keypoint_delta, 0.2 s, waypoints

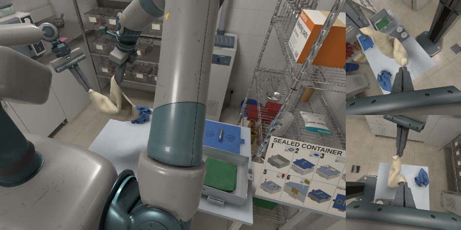R -218 447 706, -32 93 19, 34 -7 94, 2. L -373 513 730, 38 92 -13, -65 16 -74, 2. Base. Camera 912, 1 68 74, 100 -2 0

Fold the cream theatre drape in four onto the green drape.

R484479509532513473532513483 L496537500517493494519490503 B500500500
